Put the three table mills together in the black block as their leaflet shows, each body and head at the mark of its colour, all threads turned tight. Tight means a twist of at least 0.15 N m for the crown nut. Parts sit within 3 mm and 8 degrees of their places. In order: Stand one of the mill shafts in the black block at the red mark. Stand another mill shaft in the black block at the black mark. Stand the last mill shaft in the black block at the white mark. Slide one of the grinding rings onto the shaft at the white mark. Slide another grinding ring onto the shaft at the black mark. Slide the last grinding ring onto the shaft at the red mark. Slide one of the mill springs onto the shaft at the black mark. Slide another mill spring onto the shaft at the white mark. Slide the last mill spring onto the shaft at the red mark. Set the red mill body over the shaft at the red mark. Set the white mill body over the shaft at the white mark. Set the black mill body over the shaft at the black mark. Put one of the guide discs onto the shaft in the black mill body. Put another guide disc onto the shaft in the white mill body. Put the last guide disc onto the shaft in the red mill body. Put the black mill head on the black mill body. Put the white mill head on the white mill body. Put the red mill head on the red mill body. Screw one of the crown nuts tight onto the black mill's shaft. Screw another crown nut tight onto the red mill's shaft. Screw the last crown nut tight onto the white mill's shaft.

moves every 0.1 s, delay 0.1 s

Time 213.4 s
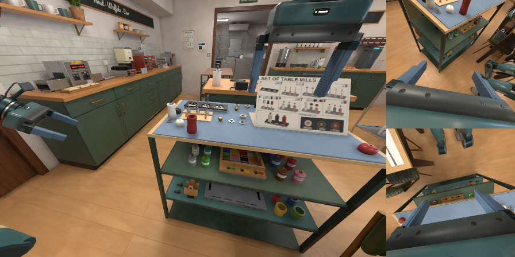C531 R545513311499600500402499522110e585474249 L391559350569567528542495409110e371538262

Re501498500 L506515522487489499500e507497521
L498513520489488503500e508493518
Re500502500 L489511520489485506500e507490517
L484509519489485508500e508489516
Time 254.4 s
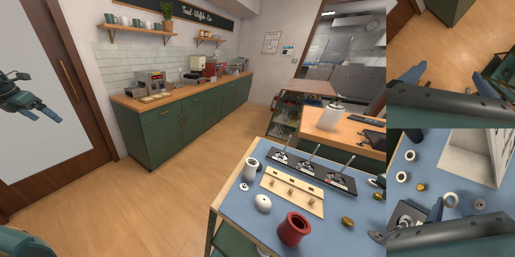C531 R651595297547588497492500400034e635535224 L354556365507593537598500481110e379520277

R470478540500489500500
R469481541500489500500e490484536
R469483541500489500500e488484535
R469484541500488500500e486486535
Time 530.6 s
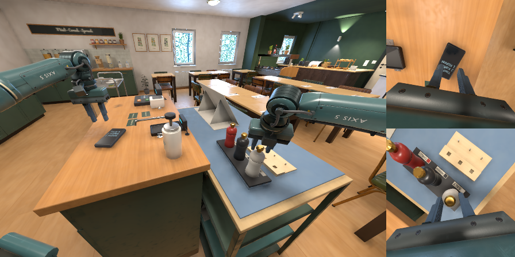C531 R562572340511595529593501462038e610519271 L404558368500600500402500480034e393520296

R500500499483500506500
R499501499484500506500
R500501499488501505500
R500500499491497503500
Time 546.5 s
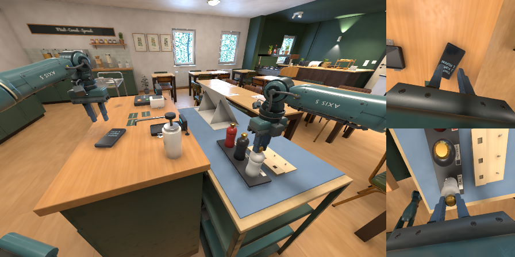C531 R561573340500600500598500521024e604523278 L404558368500600500402500480034e393520296

R501500500501556500500
R501500500500556499500
R501500500500556499500
R501500500500557499500e498492499
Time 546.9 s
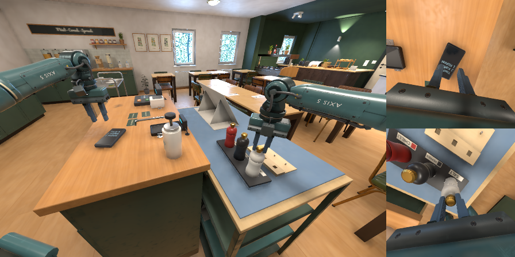C531 R561573340499600500582501442024e604522278 L404558368500600500402500480034e393520296

R501500500500557499500
R500500500500556499500
R500500500500556499500
R500500500500556500500
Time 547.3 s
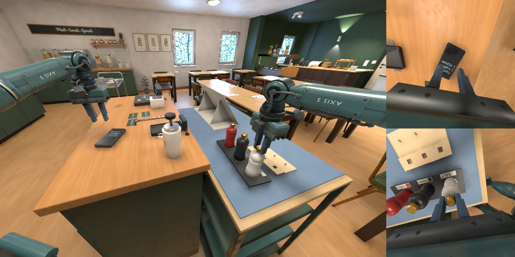C531 R562573340500600500513500401024e604519277 L404558368500600500402500480034e393520296

R500500500501557500500
R500500500501544500500
R500500500500522500500
hold
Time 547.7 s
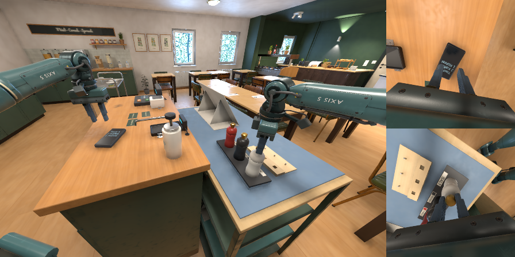C531 R562573340500600500446500416024e603517277 L404558368500600500402500480034e393520296

hold
R500500500500500500510
hold
hold
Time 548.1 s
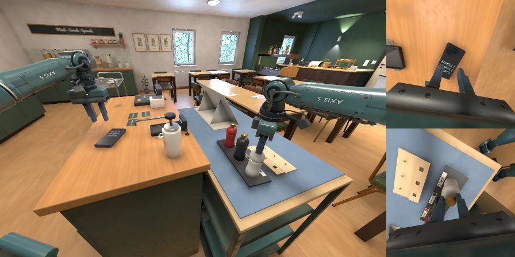C531 R562573340500600500445500417031e603517277 L404558368500600500402500480034e393520296

hold
R500500500500496500500
R500500500500477500500
R500500500500456500500e501502500
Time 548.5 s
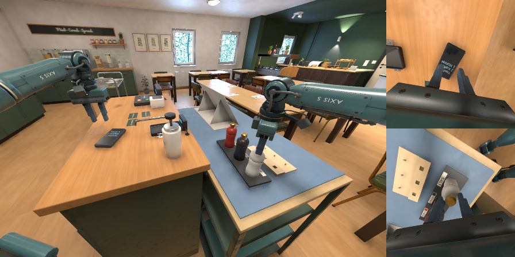C531 R562573340500600500450500414034e603517277 L404558368500600500402500480034e393520296

R500500500500446500500
R500500500500444500500
R500500500500444500500
R500500500499444500500
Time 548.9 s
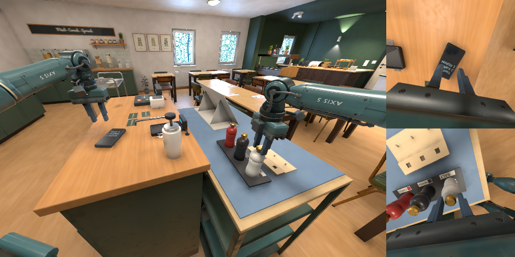C531 R562573340500600500525500403034e604519277 L404558368500600500402500480034e393520296

R500500500499444500500
R499501500500443500500
R500501500500443500500
R500500500500444500500e500500500
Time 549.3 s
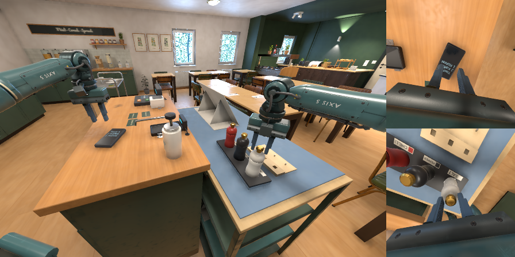C531 R561573340500600500588500453034e604522278 L404558368500600500402500480034e393520296

R500500500499444500500
R500499500499443500500
R500500500500444500500
R500500500500444500500
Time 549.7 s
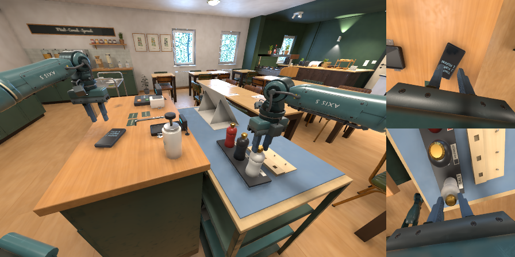C531 R562573340500600500594500534034e604523278 L404558368500600500402500480034e393520296

R500500500500444500500
R500500500499444500500
R500500500499444500500
R500500500499443500500
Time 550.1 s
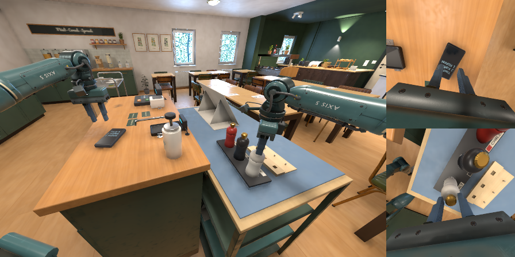C531 R562573340500600500540500592034e605525278 L404558368500600500402500480034e393520296

R500500500500443500500
R500500500500444500500
R500500500499444500500e500500500
R500500501499447500500
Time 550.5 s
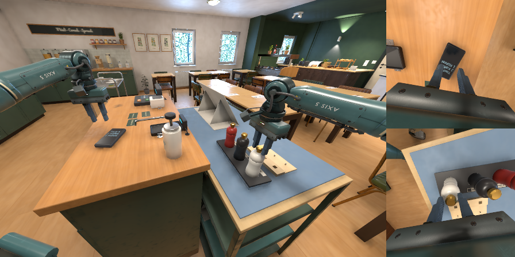C531 R562573340500600500459500591034e605527278 L404558368500600500402500480034e393520296

R500500501500466500500
hold
hold
R500500500500500500466
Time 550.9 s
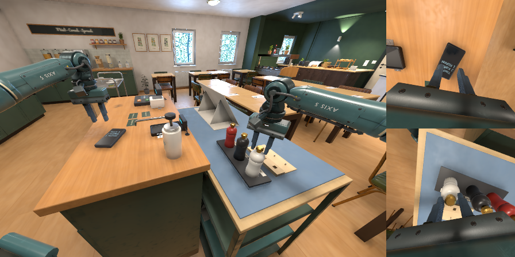C531 R562573340500600500426500568034e605527279 L404558368500600500402500480034e393520296

hold
hold
hold
R500500500500504500500
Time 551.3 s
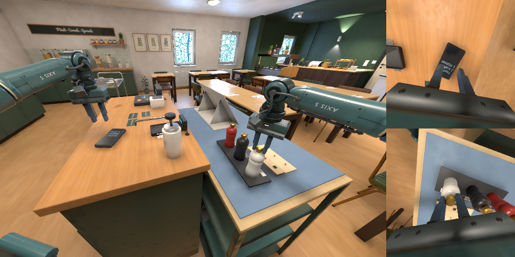C531 R562573340500600500426500568024e605527279 L404558368500600500402500480034e393520296

R500500500500523500500
R500500500500544500500
R500500500500555500500
R500500500501556500500
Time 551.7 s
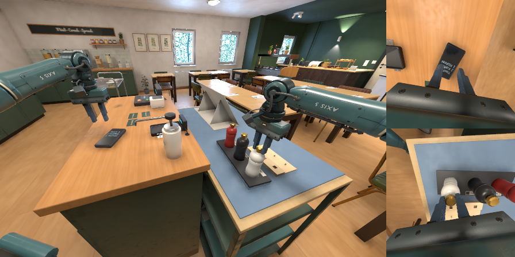C531 R562573340500600500461500592024e605527279 L404558368500600500402500480034e393520296

R499500500501556500500
R500500500501556500500e499495500
R500500500501557500500
R500500500501557500500
